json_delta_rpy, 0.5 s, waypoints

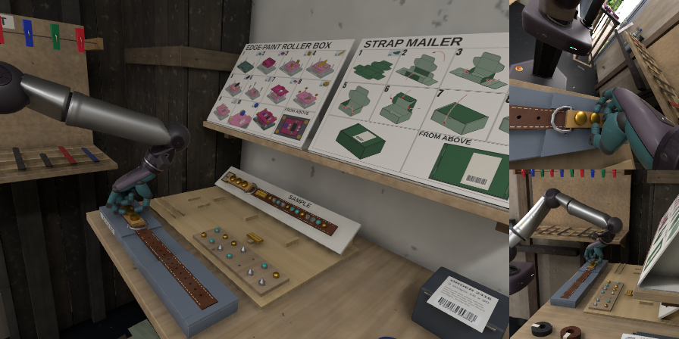R 482 98 35, 0 -1 -100, -87 49 -1, 7, tips 11 31 106, 19 63 107, 6 44 66, -10 40 59, -21 40 53. Base. Camera 207 -605 402, 69 66 -30, 71 -70 8

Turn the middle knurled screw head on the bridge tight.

{"arm": {"position": {"x": 0.4, "y": 1.0, "z": 0.7}, "rotation": {"roll": 0.2, "pitch": 0.1, "yaw": -6.7}, "grip": 0.00, "thumb": {"thumb_x": 9.9, "thumb_y": 20.0, "thumb_z": -10.9}, "index": {"index_x": 2.3, "index_y": -18.1, "index_z": -10.3}, "middle": {"middle_x": 0.0, "middle_y": 1.0, "middle_z": -3.5}, "ring": {"ring_x": 0.1, "ring_y": 2.0, "ring_z": -3.0}, "little": {"little_x": -0.4, "little_y": 1.9, "little_z": -2.3}}}
